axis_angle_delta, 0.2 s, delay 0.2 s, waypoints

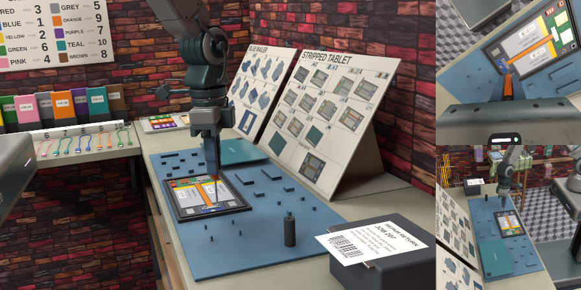R 529 18 95, 0 0 -100, 41 91 0, 15. Base. Camera 406 -747 359, 17 95 -28, 98 -19 -8

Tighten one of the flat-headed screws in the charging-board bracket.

position: 0.0 -0.1 0.1; rotation: 0.00 0.00 1.00 17.5; gripper: 0.0
base: 0.0 0.0 0.0
